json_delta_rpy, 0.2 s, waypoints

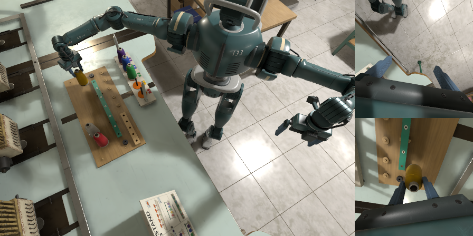R 259 -755 149, 0 -1 -100, 96 -27 0, 45. L 362 359 386, 0 0 -100, 0 100 0, 110. Base. Camera 778 28 1068, -44 -14 -89, -35 94 3

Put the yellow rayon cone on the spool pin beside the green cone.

{"right": {"position": {"x": 0.1, "y": 0.1, "z": 0.4}, "grip": 0.38}, "left": {"position": {"x": 0.1, "y": 0.1, "z": -0.1}}, "base": {"forward": 25.5, "left": 29.2, "turn_left": -2.0}}
